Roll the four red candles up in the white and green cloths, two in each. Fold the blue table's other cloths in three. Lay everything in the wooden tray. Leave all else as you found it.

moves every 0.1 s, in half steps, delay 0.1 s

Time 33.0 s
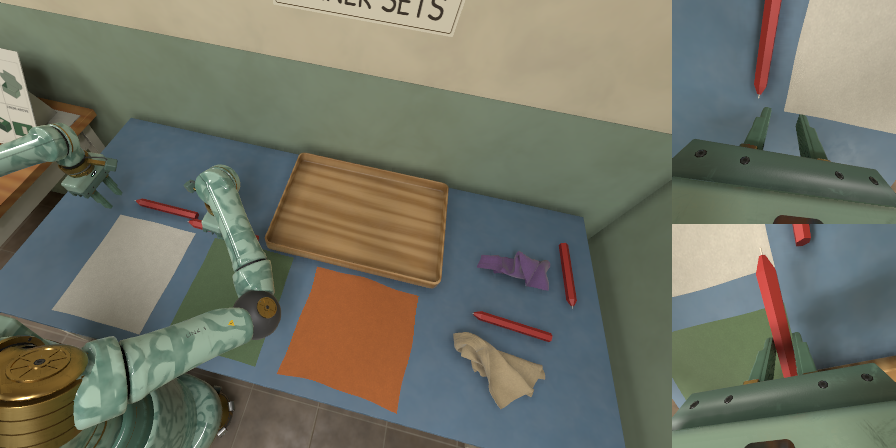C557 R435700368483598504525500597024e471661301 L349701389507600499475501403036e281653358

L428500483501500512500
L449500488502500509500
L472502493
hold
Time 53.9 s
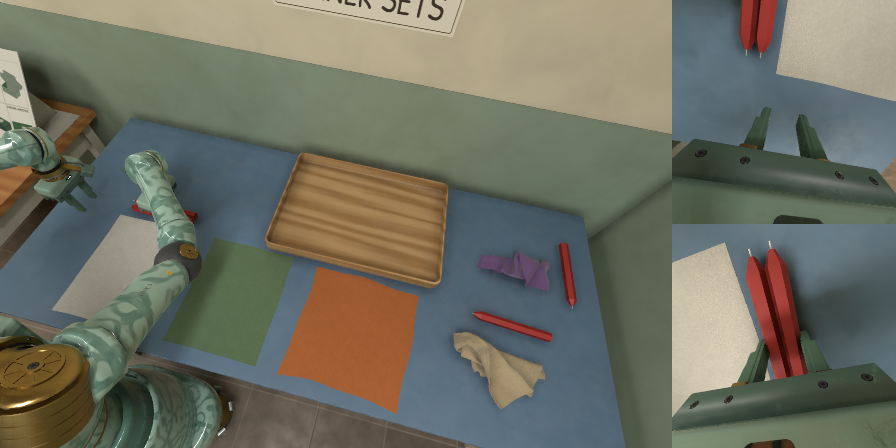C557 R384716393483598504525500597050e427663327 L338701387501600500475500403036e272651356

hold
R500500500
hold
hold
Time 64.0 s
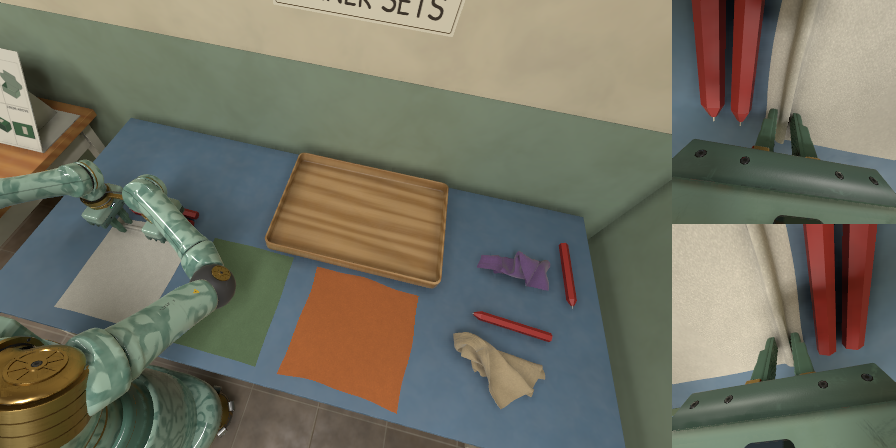C557 R398717371500600501524500597020e445668317 L357719380500600500475500403019e289661355

hold
R502506499500502500494 L498506501500500500496
hold
L499504498501500502497
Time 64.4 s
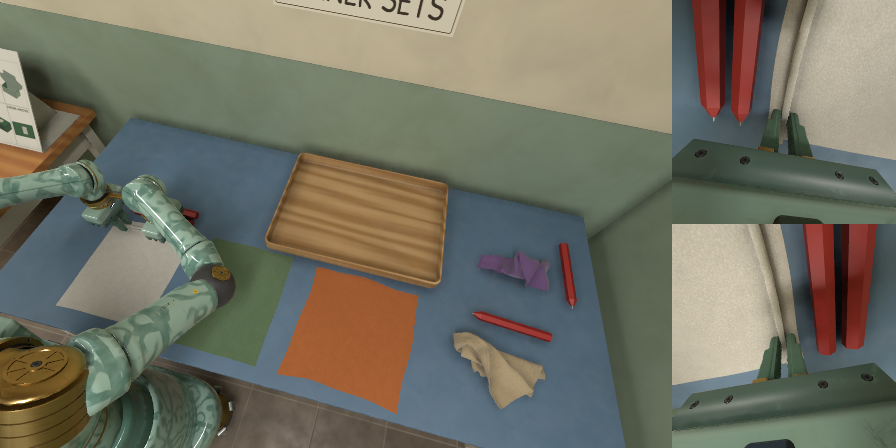C557 R398717371500600501524499597009e445668317 L357719380500600500476500403012e289661355

hold
R502508499497500500497 L500506500500500500497
hold
R500506497
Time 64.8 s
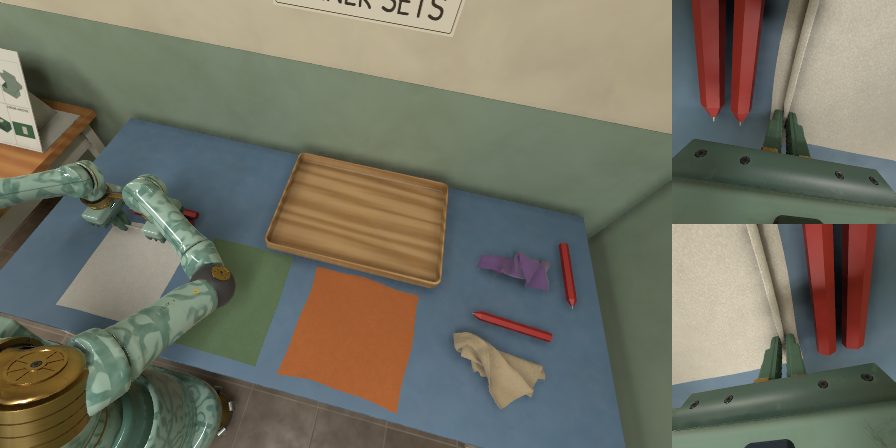C557 R398717371500600500524500597008e445668317 L357719380500600500476500403007e290661355

hold
hold
hold
L500504500
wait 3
L500506500
hold
hold
R500508500
hold
R500506497 L500504500
hold
L499506498
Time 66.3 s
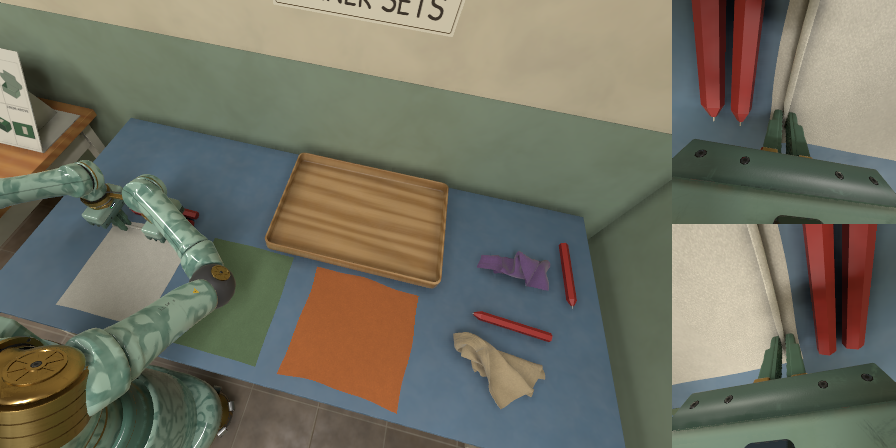C557 R398717371500600500524500597008e445668317 L357719380500600500476500403007e290661355

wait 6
L500504500
hold
hold
L497506500
hold
hold
hold
R502508499
hold
R500506497
hold
hold
hold
L500504500
hold
L499506498
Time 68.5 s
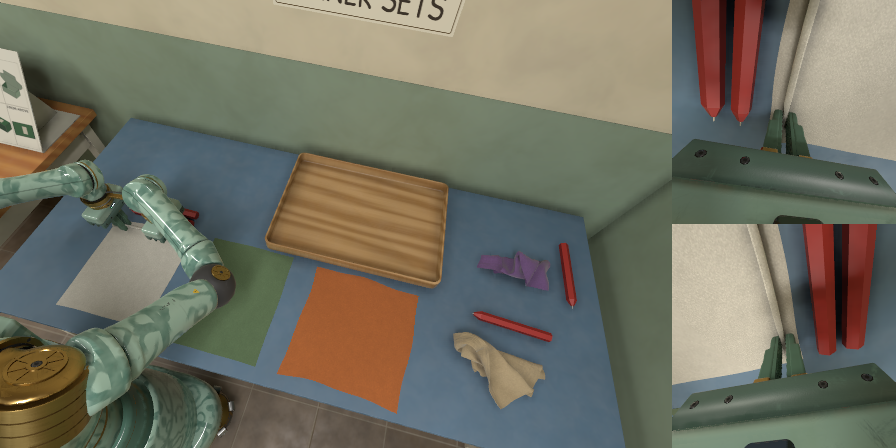C557 R398717371500600500524500597008e445668317 L357719380500600500476500403007e290661355

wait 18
R502498499 L498496501
R500486500 L498484501
R501472502 L498470501
R501464504 L500464503
R502462513 L501462512
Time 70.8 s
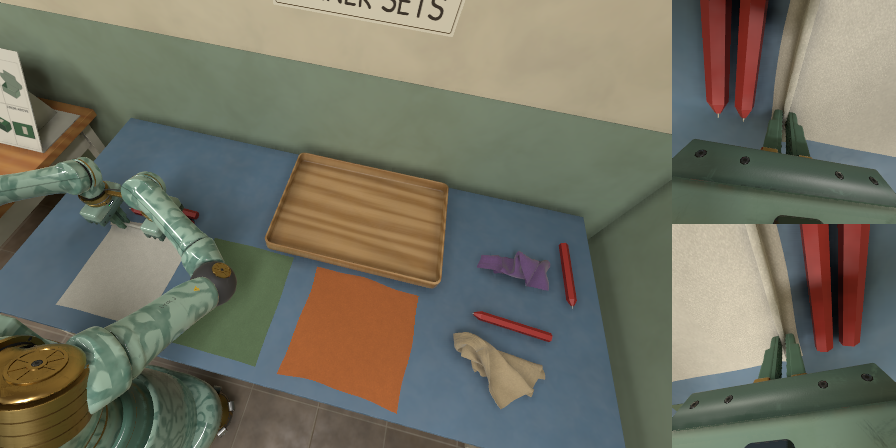C557 R398714371500600500524500597008e446666318 L357716380500600500476500403007e289660356

R507462522 L505464521
R509470528 L507470530
R509478533 L508476534
R509488536 L510486537
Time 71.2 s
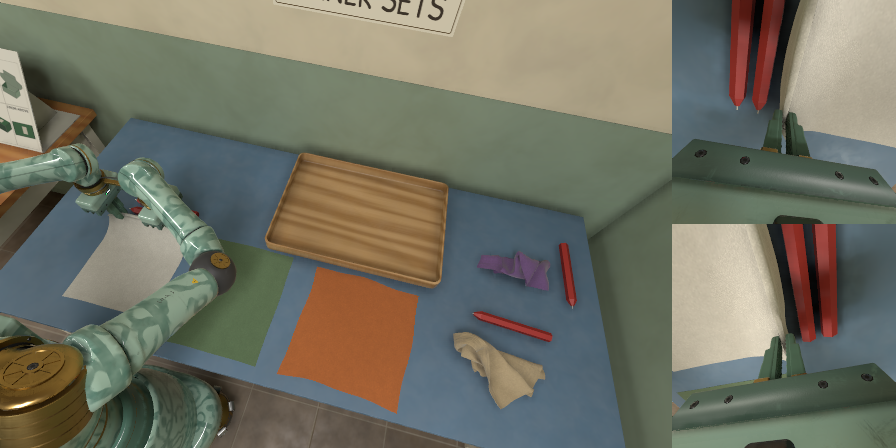C557 R399707375500600500524500597008e446661322 L358709385500600500476500403007e291655359

R510498537 L508498538
R510504537 L510504540
R508506538 L510506540
R509512536 L508510538
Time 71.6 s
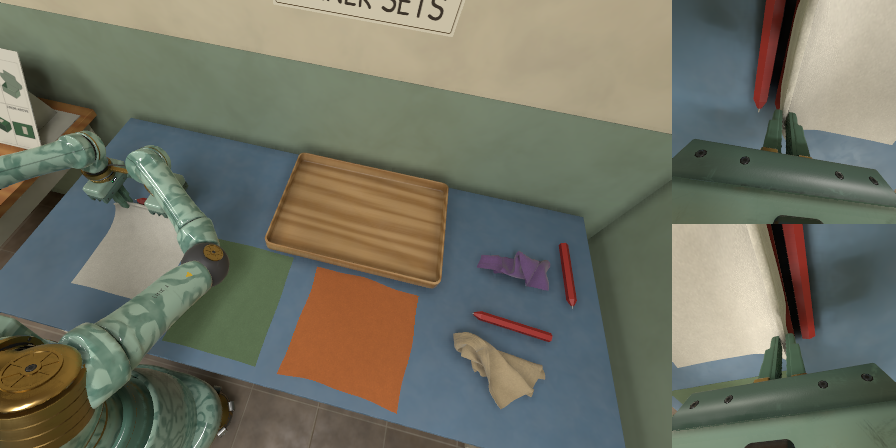C557 R402706385500600499524501597008e440658326 L361708394500600499476499403007e298653360

R508518531 L508514534
R507518522 L506516525
R505514516 L505516516
R503508508
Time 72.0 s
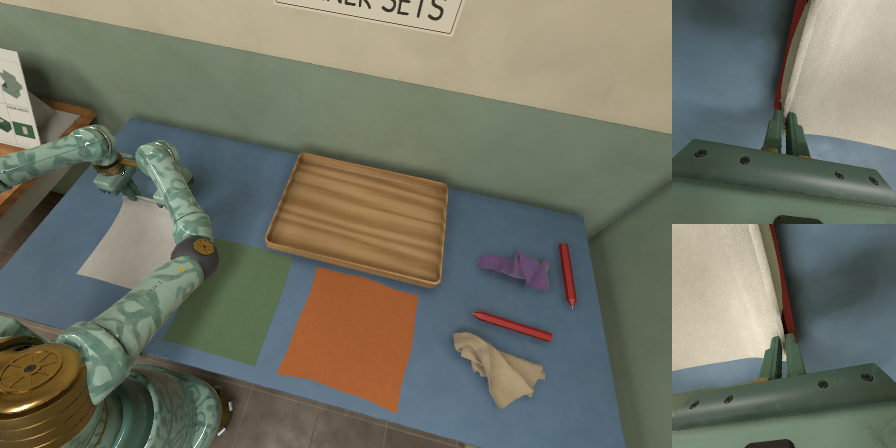C557 R403709391500600500524500597008e436658328 L362711401500600499476499403007e304653360

L498502501
hold
hold
hold
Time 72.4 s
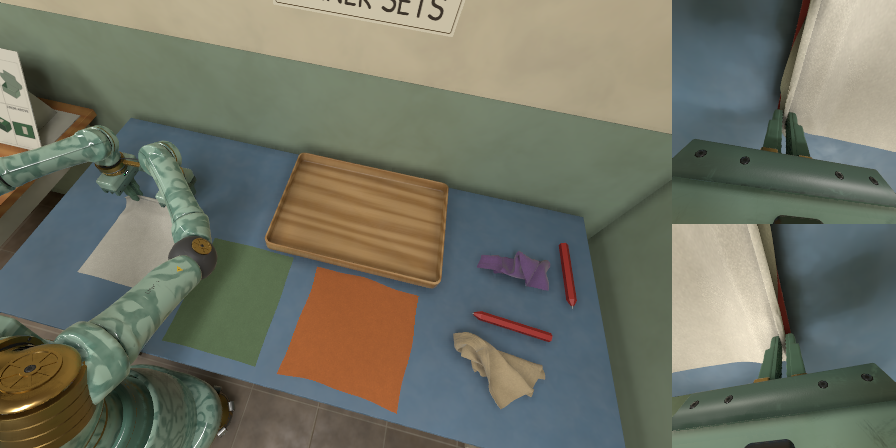C557 R403710392500600500525500597008e436658328 L362712401500600500476500403007e304653359

R500502500500500500504 L500502500502500499505
R498504501500500500507 L501504502502500499508
R498502504 L502504503500500500500
R501500504500500500508 L504500505500500500507
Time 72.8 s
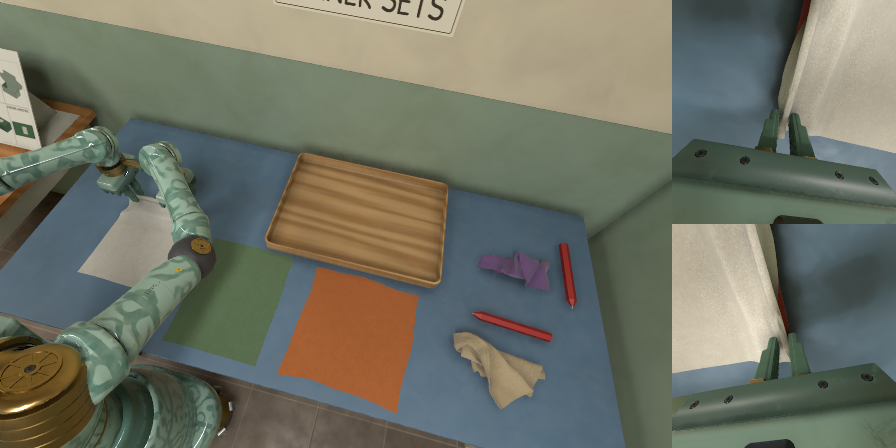C557 R403711392500600500524500597015e436658328 L362713402500600500476500403015e303654359

R502498506 L503498508
R500498507500500500507 L503498508500500500507
R502498509 L502500506
R503500508500500500507 L502500506500500500507
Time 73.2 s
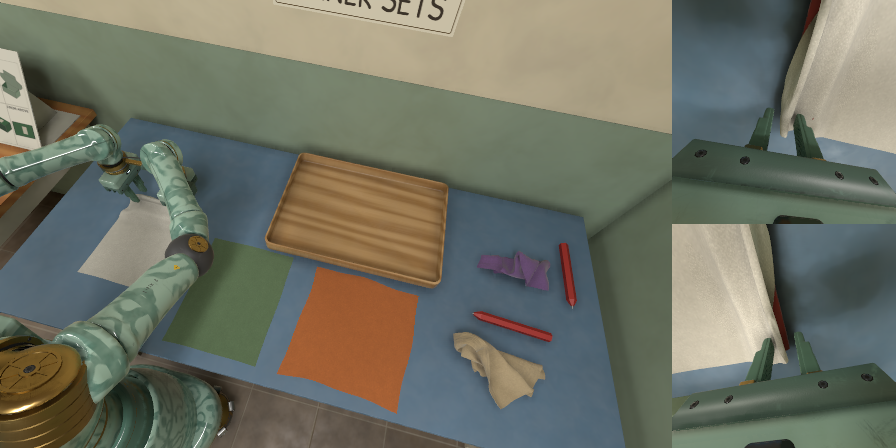C557 R404711394500600500525500597030e434657329 L363713403500600500476500403029e306653359

R502500506 L503498508
R502498506500498500507 L502498509500500500508
R502498506 L500498507
R502500506 L502500506
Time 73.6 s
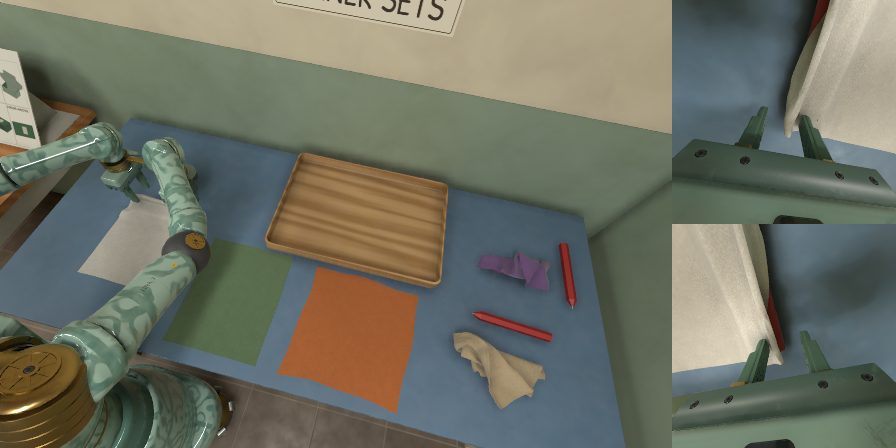C557 R404711396500600500524500597044e433656330 L363713405500600500476500403044e308652359

L502498503
hold
hold
hold
hold
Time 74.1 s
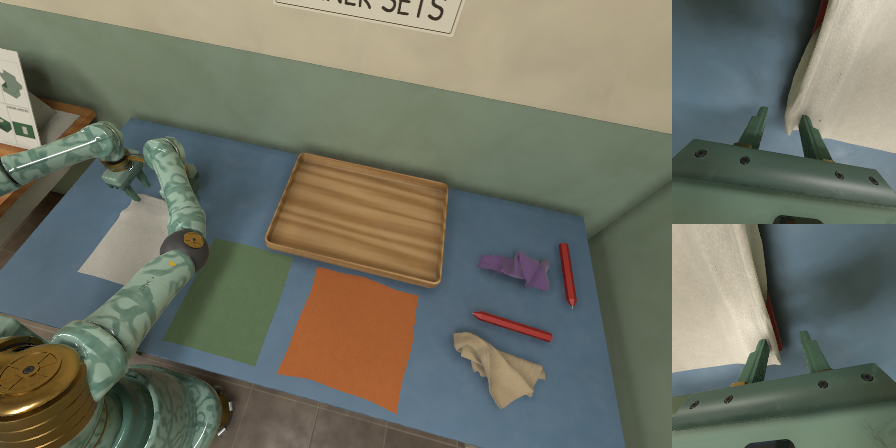C557 R404711397500600500524500597044e432656330 L364713406500600500476500403044e309652359

R487498502
R478496504
R482496503
hold
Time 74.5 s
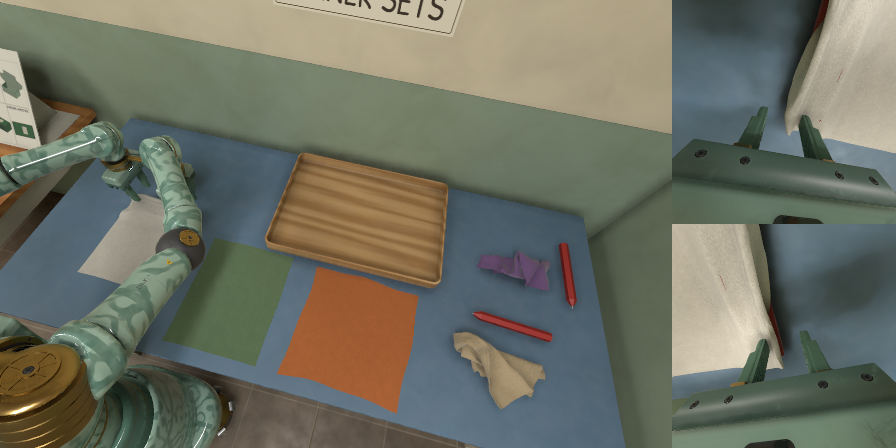C557 R401710397500600500524500597044e430655331 L364713406500600500476500403044e309652359

hold
hold
R499502498
R499504498
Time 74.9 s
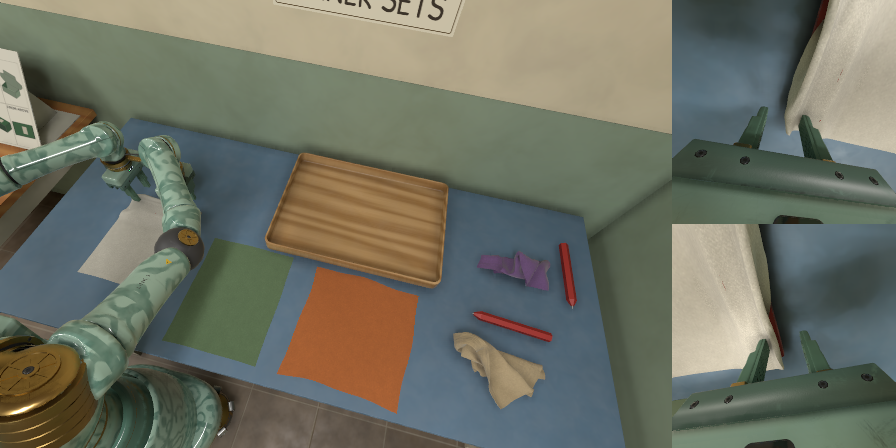C557 R401711397500600500524500597044e429655331 L364713406500600500476500403044e309652359

R500504500
R500504500
R499504498
R500498500
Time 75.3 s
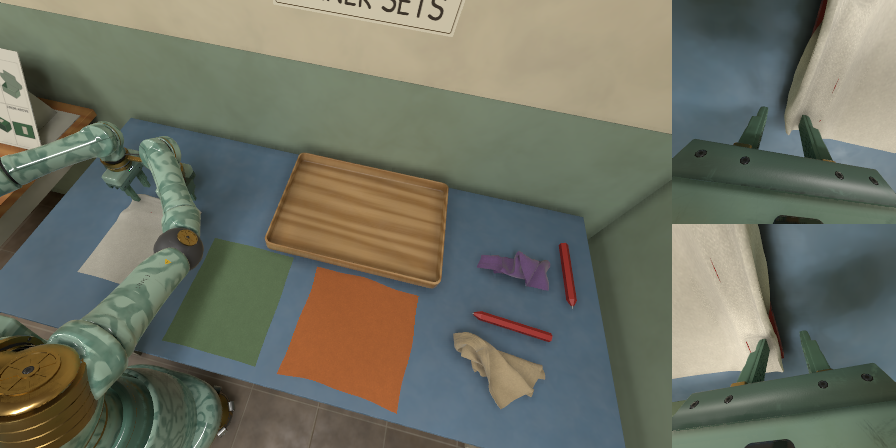C557 R401711397500600500524500597044e429655331 L364713406500600500476500403044e309652359

R500498500
hold
hold
hold
hold
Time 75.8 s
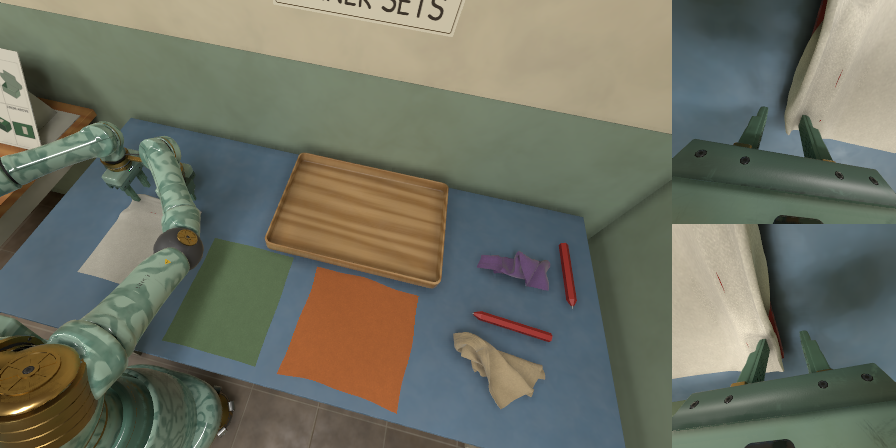C557 R401711397500600500524500597044e429655331 L364713406500600500476500403044e309652359

R500502500
R502504503
R502502506
R502502509
R503504510
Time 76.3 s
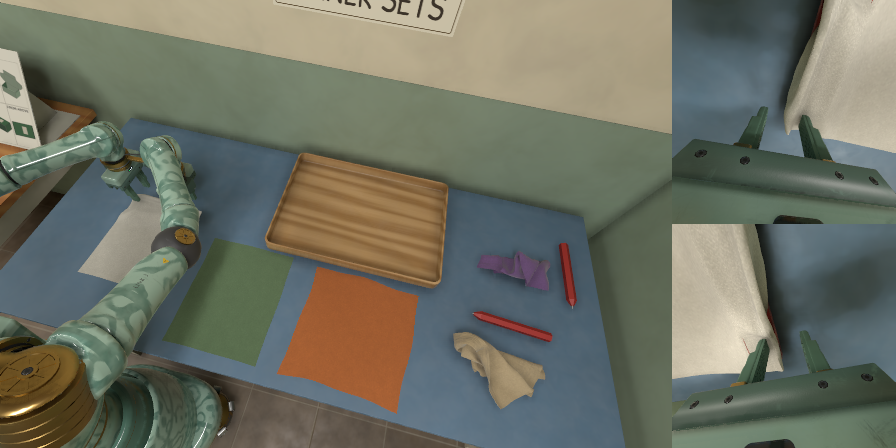C557 R402711399499600500524500597044e427654332 L364713406500600500476500403044e309652359

R504502509
R504504509
R503504510
R503506508
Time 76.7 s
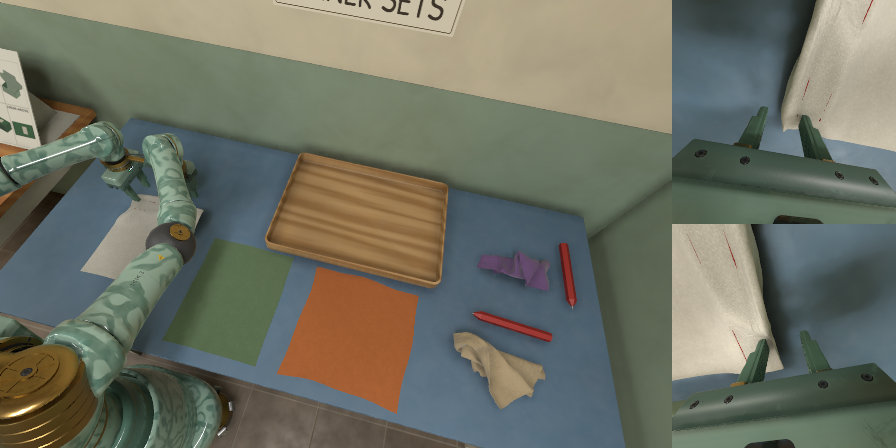C557 R402711401499600499524501597044e425653333 L364713406500600500476500403044e309652359

R503506508
R503508508
R502512509
R503516508
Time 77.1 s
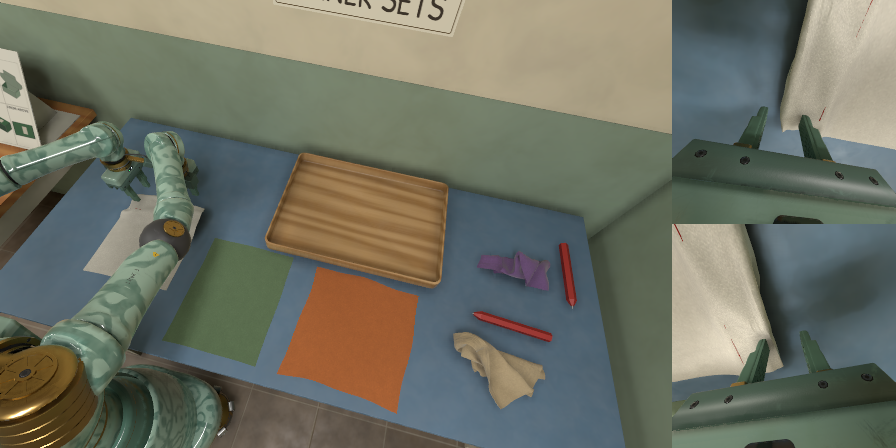C557 R403712402499600499524501597044e423651334 L364713406500600500476500403044e309652359

R502506509502500499500
R501504504
R501506504
hold
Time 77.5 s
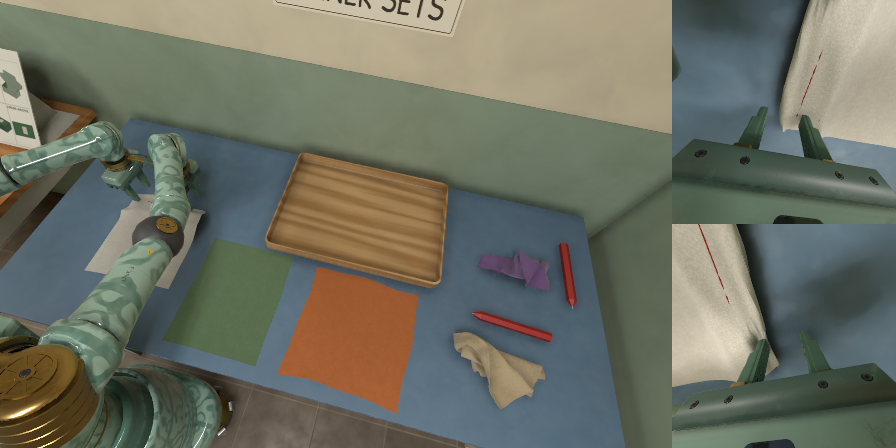C557 R403714404500600500524500597044e420650334 L364713406500600500476500403044e309652359

hold
hold
hold
R501490502 L499496498
R501480502 L499492498
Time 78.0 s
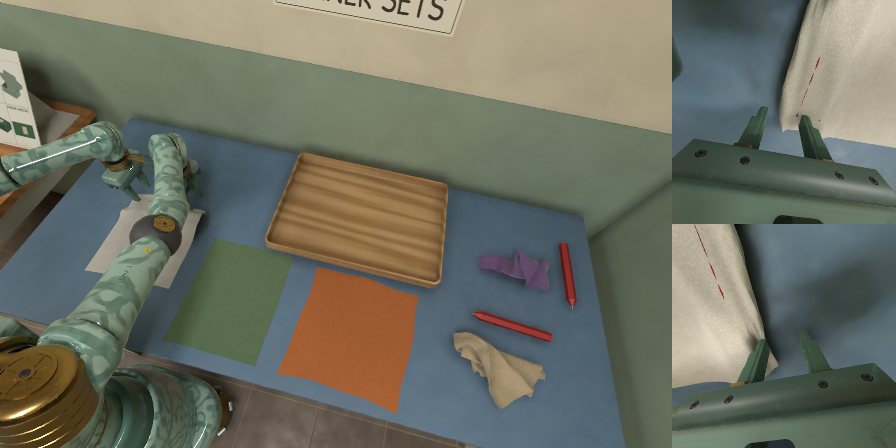C557 R403714405500600500524500597044e419649335 L364713406500600500476500403044e308652359

R501472502 L500488500
R500472500500500500516 L502488499500500500516
R496476491 L504490492
R496482478500500500514 L504492485500500500529
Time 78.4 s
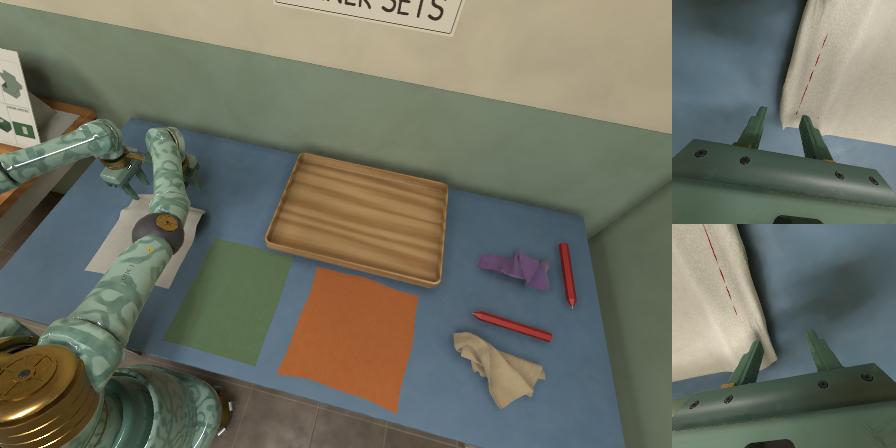C557 R403709404500600500524500597060e422649335 L364711405500600500476500403060e308651360

R495488466 L506494478
R492494459500500500514 L508496474500500500514
R491498454 L509498471
R492500456500500500514 L509500471500500500514
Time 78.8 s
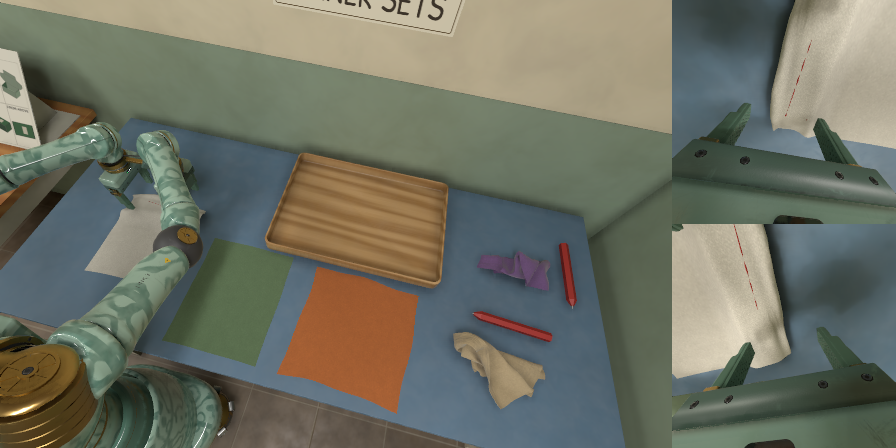C557 R401707396500600500524500597088e431656330 L366710400500600500476500403088e306652360

R492502459 L509502471
R492506462498500501508 L507504472498500501508
R493508473 L503506480
R497512485 L502510489
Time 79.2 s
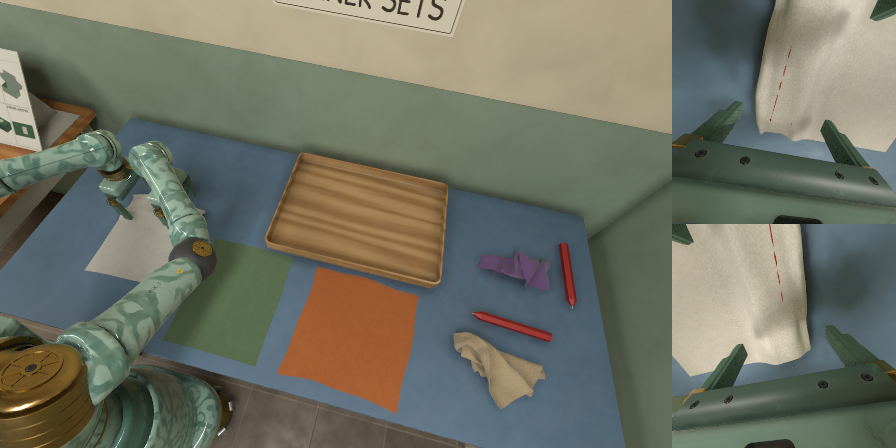C557 R400708388500600500524500597110e436660326 L367711395500600500476500403110e305654359

R498522494500500500500 L499522496
R499532498 L502532499
R499532498 L502532499
R499524498 L500526500
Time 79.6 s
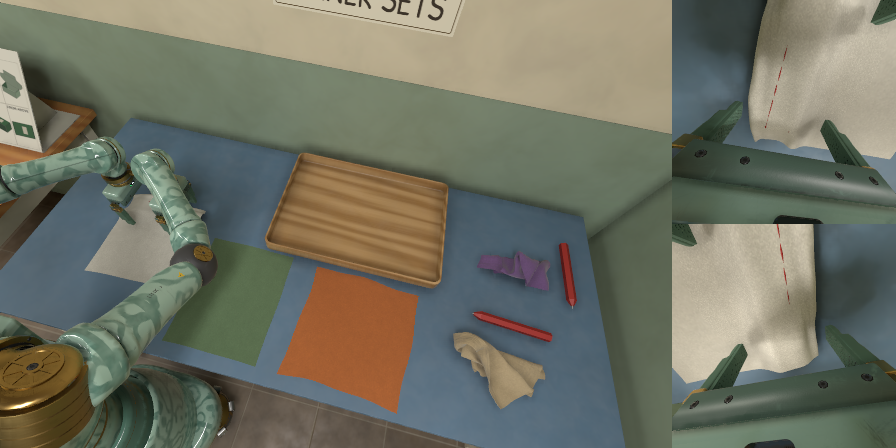C557 R399714388500600500524500597110e436662325 L367716395500600500476499403110e305656358

R499514498 L498512501502500499500
L499502498
hold
hold
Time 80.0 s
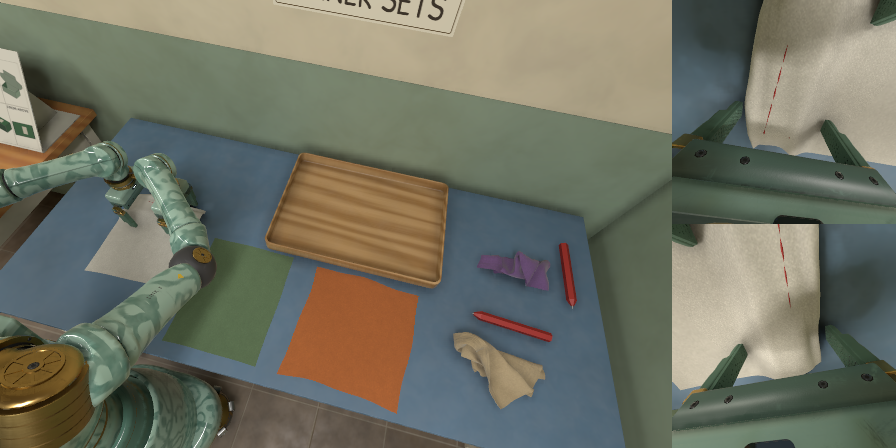C557 R399716388500600500524500597110e435663325 L367718395500600500476500403110e305657357

R500498497500500500495 L500500497500500500496
R501498494500500500489 L499500496
R500498493 L498500494500500500496
R497498492500500500495 L497500492
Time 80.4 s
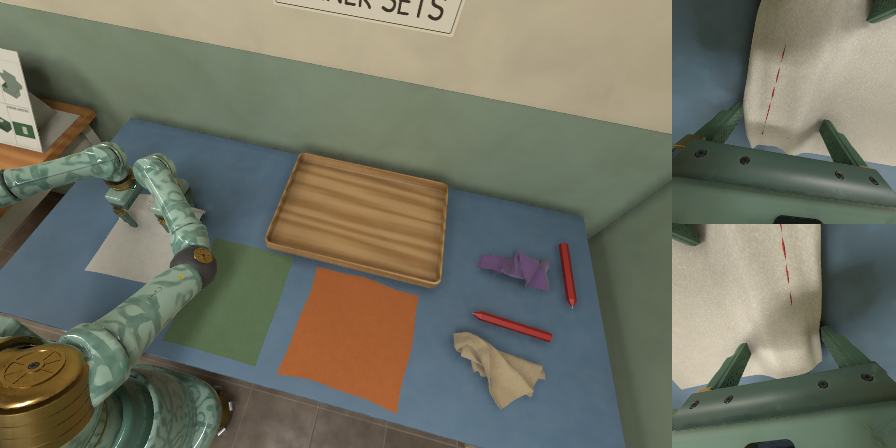C557 R399716387500600500524500597099e436664324 L367719394500600500476500403102e305658357

R498500494 L498500491500500500496
R498500494500500500494 L500498493
R500498493 L498498494500500500496
R500498493500500500495 L498500494
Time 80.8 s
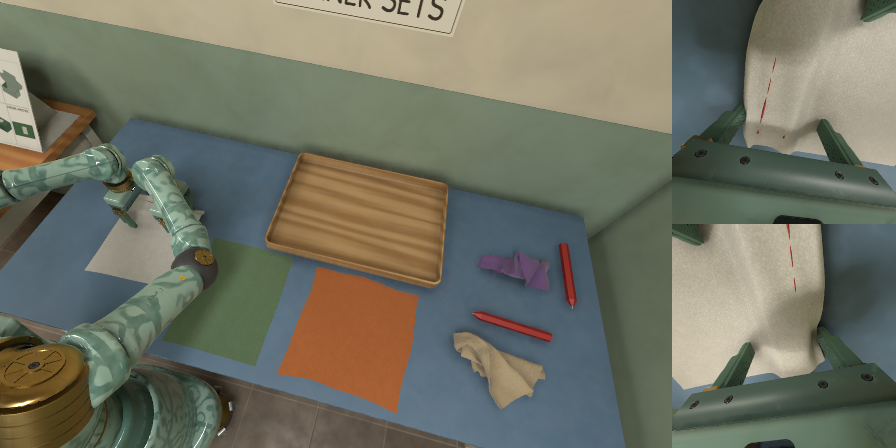C557 R399716385500600500524500597088e436664324 L367719393500600500476500403094e304658357

R498498494 L498500494500500500496
R499498496500500500495
R500498500 L500498500500500500496
R501500504500500500495 L502498503
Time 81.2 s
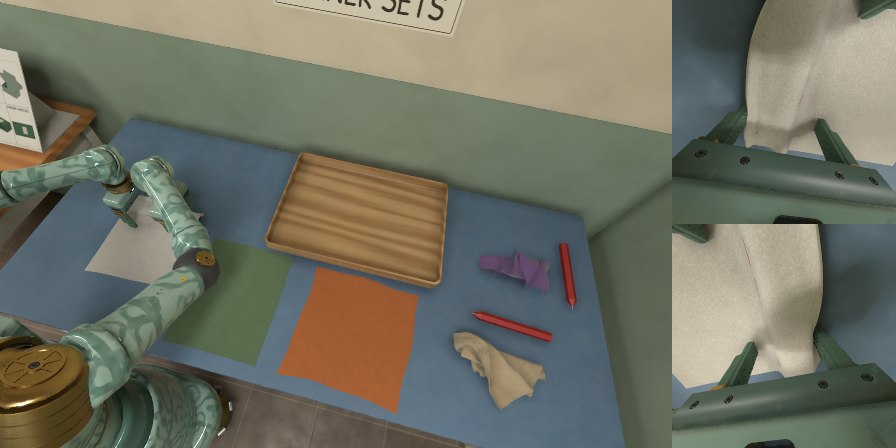C557 R399716385500600500524500597078e437664324 L366719392500600500476500403086e303658357

R501498504 L502498506500500500496
R501498504500500500495 L501498504
R502498506 L501498504500500500496
R502500506500500500495 L502500506
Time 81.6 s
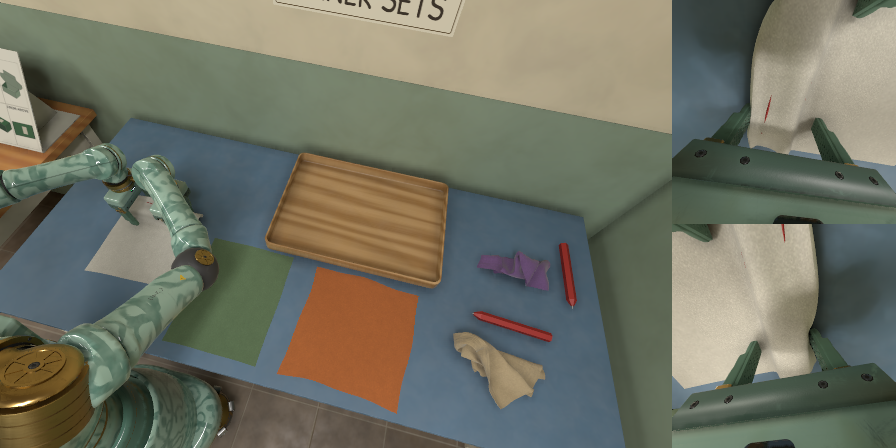C557 R399716386500600500524500597068e436664324 L367719393500600500476500403078e304658357

R501500504 L502500506500500500496
R501498504500500500495 L502498503
R501498504 L501498504500500500496
R501498504 L501500504
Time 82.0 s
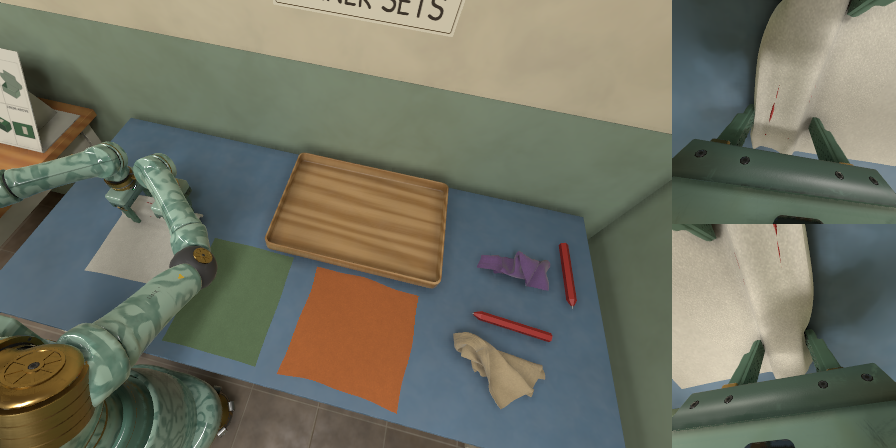C557 R400716387500600500524500597058e435663325 L367719395500600500476500403070e306657357

L500500503500500500496
hold
R500500500 L500498500502500499496
hold
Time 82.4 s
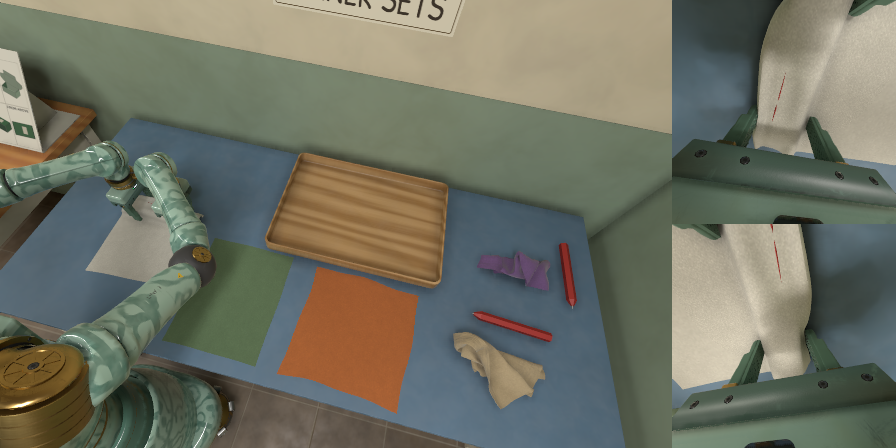C557 R400716388500600500524500597058e435663325 L367719395500600500476500403062e306657357

L499500498500500500496
R500498500500500500495
R500500500 L500498500500500500495
R500500500500500500495 L501498502
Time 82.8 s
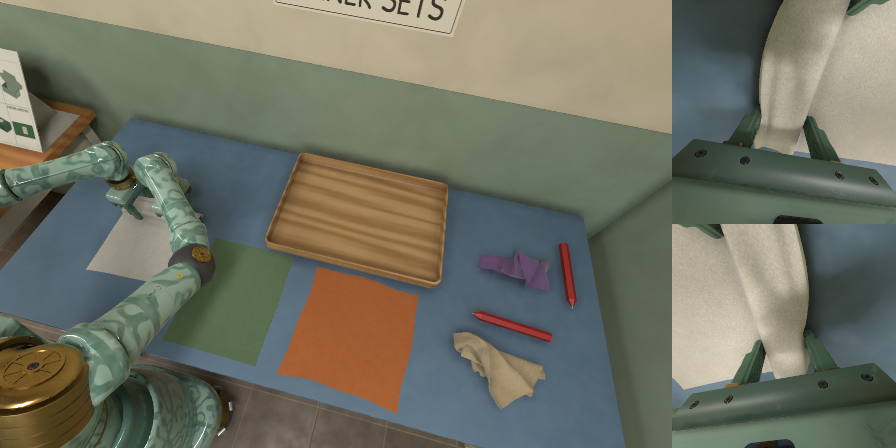C557 R400716388500600500524500597053e435663325 L367719395500600500476500403053e306657357

R500500500 L501498502500500500495
R500500500500500500495
L500498500500500500495
R499498498500500500495
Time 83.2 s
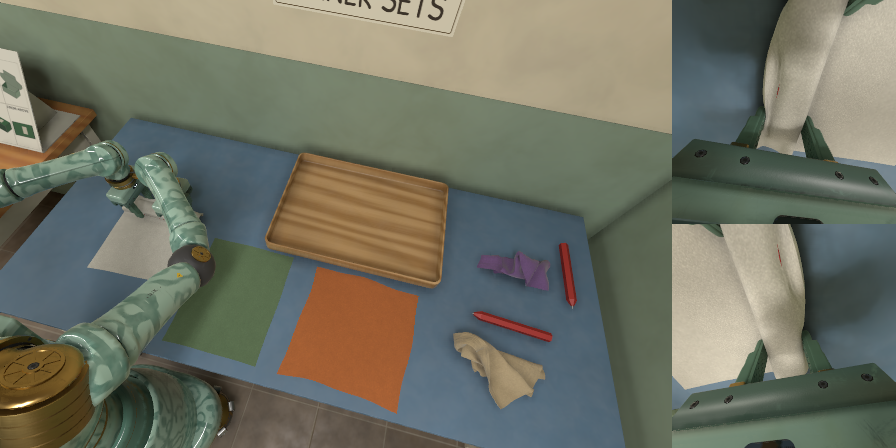C557 R400716388500600500524500597046e434663325 L367719395500600500475500403046e306657357

L499498498500500500495
hold
hold
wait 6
R500490500 L500490500
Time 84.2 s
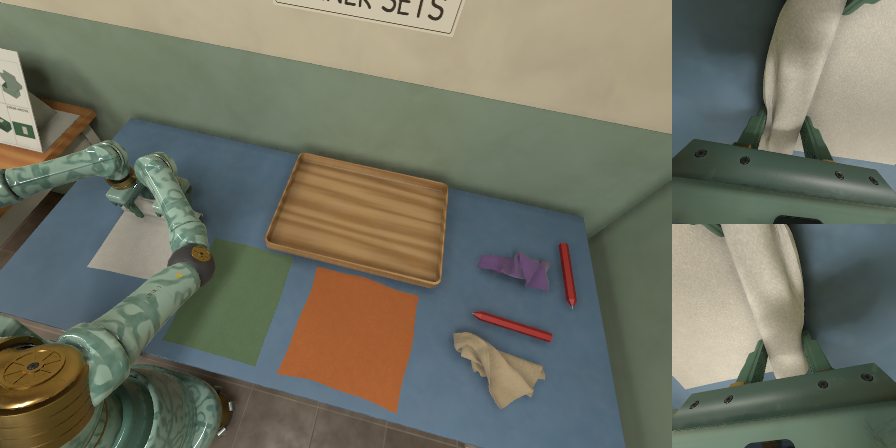C557 R400716388500600500524500597046e434663325 L367719395500600500475500403045e306657357

R500480500 L500480500
R500478500 L500476500
R500480497 L500478500
R499482498 L500482500
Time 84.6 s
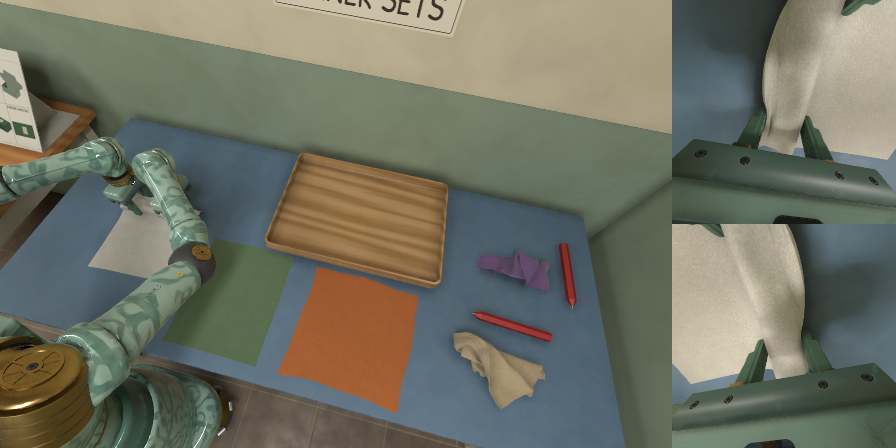C557 R400712388500600500524500597046e435662326 L367715395500600500475500403046e305656358

R500484500 L499484498
R499486498 L499486498
R500488497 L500488500
R502490499 L500490500
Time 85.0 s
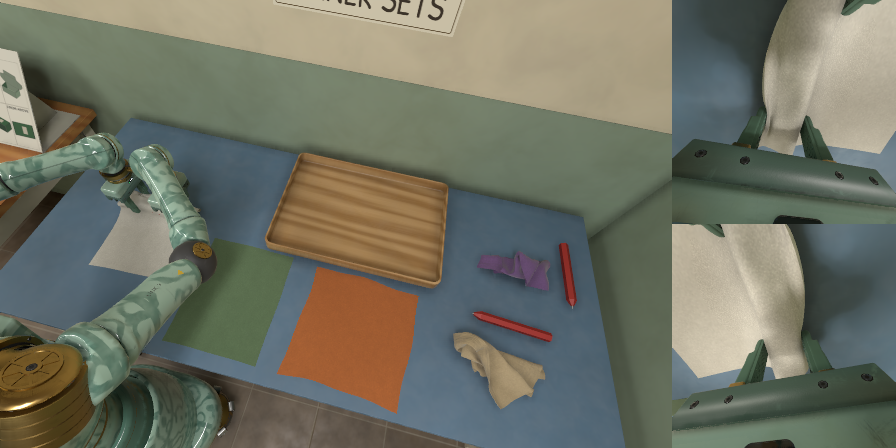C557 R400710388500600500524500597046e436660326 L367712395500600499475500403046e305654359

L500492500
R499494498
hold
hold
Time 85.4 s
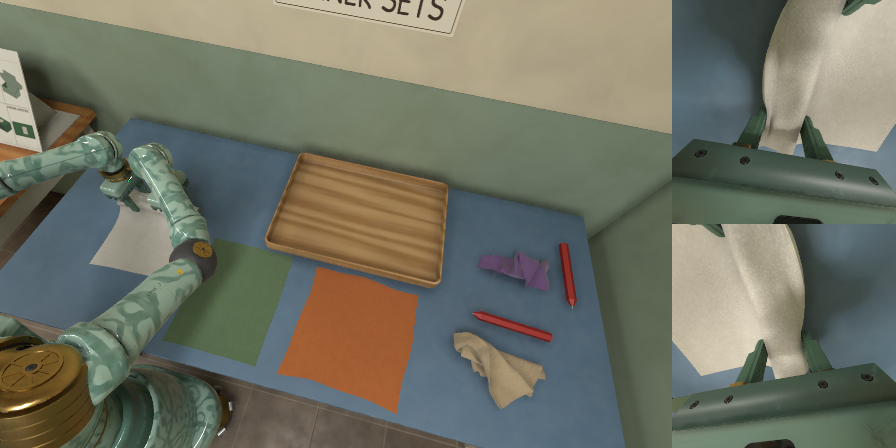C557 R400709388500600500524500597046e436660327 L367711396500600499475500403046e305654359

hold
R500486500 L499486498
R500474500 L499472498
R500458500502500499500 L500456500
R501448502 L502448499
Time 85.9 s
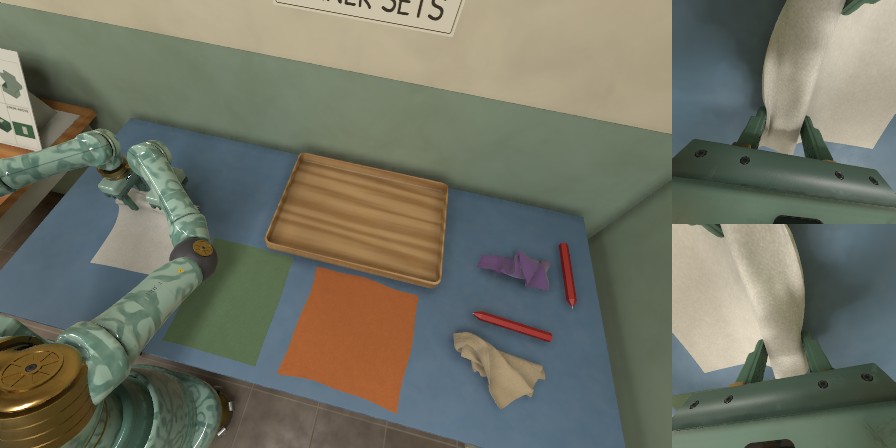C557 R400706389500600500524500597046e436659327 L367708396500600500476500403046e304653360

R502442503 L501440502
R501442504 L501442502
R502442506 L501442502
R503444508 L501442504
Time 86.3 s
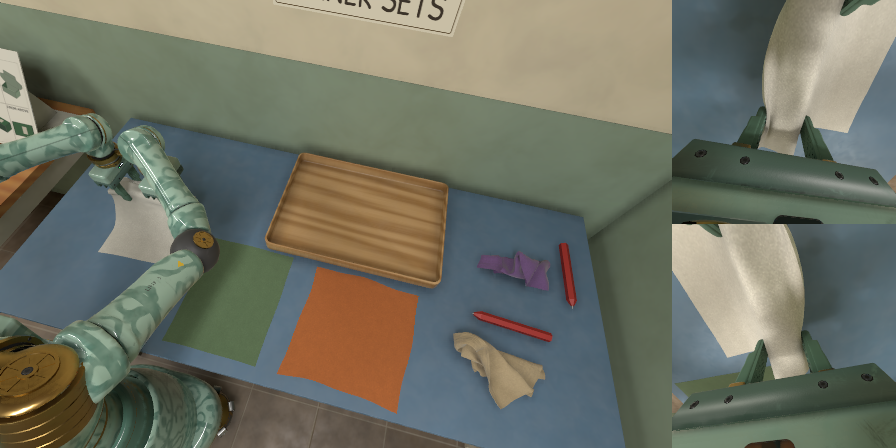C557 R400693389500600500524500597046e438651330 L368695396500600500476500403046e304645363

R504444512 L503442510
R505444516 L503444515
R503444518 L503444515
R505442516 L504444512
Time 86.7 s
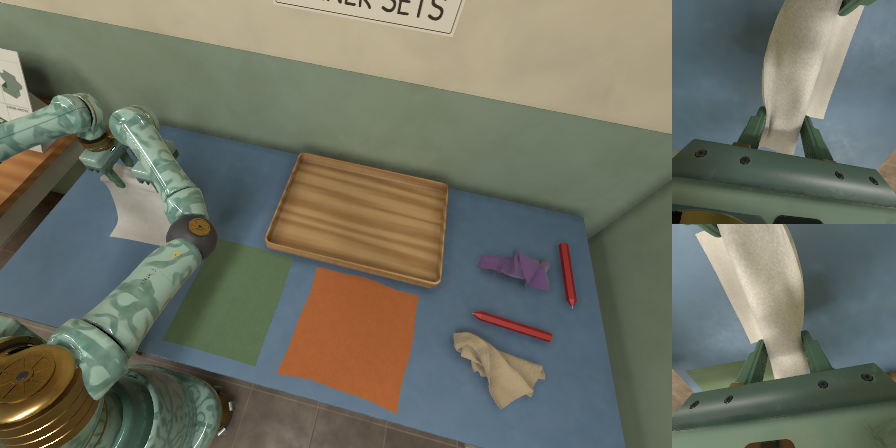C557 R401681392500600500524500597046e438642334 L368683399500600500476500403046e306637364

R502442509 L502442506
R499444498 L499444496
R495462484 L495464479
R492486469 L491488464
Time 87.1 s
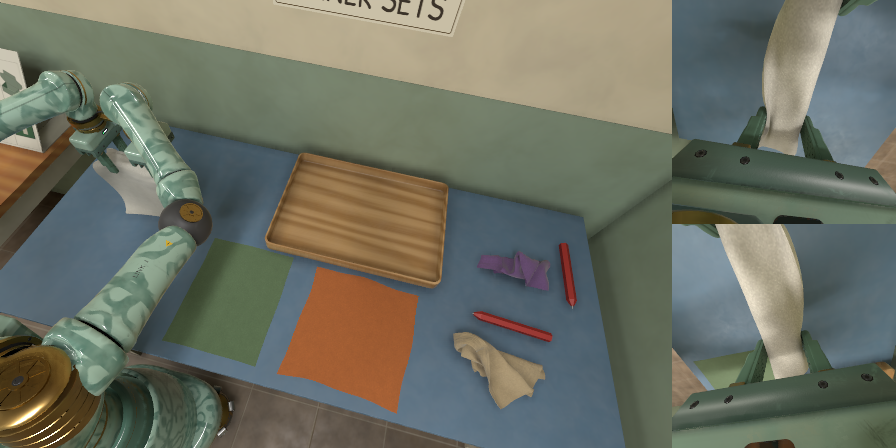C557 R401670393500600500524500597046e439635335 L369672400501600500476500403046e306630365

R491510457 L490512455498502501500
R489526451501502502500 L488528449
R488534454 L489536451
R491538457 L488538454
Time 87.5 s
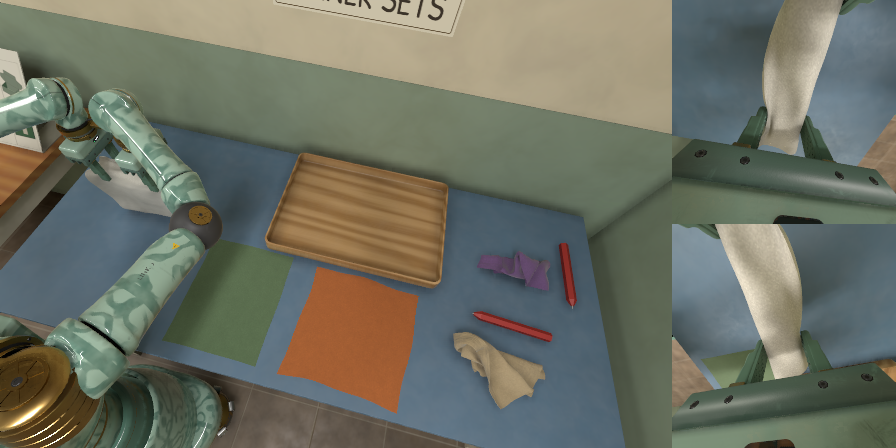C557 R399673384500600500524500597046e445638332 L366675391500600501476501403046e299633365

R490540460 L489538458
R492542462e513538483 L490540460
R490542463e510540483 L492542462
R490544463e510538483 L492544462e486538491
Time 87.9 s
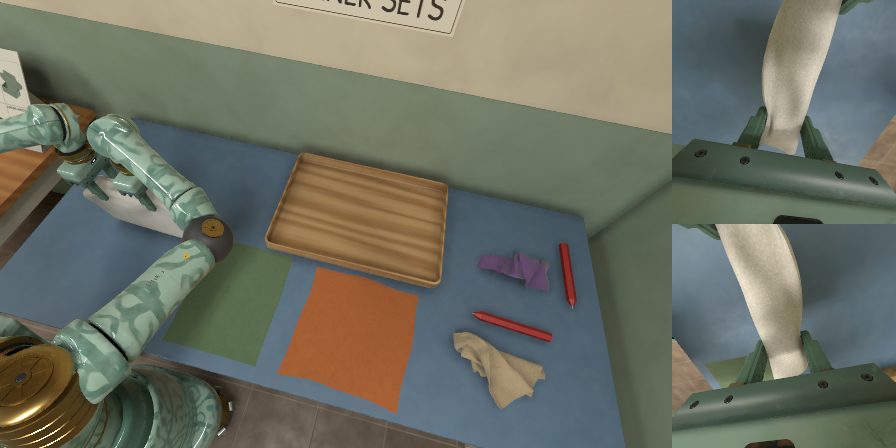C557 R397680377500600500524500597046e448643329 L364682384500600500476500403046e295638365

R490544463e509536481 L492544462
R490544463 L492542462
R490542463 L490542460
R492542462 L490542460
